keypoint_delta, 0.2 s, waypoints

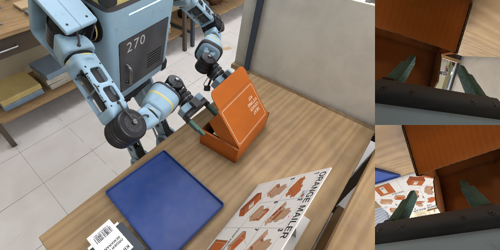R 90 686 652, 71 41 -58, 66 -8 75, 92. L 228 690 827, 72 41 -56, 59 8 81, 90. Base. Camera 1582, 0 73 69, 100 0 0

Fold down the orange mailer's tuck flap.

R496480503494515505493520507 L497482503495513503493518504
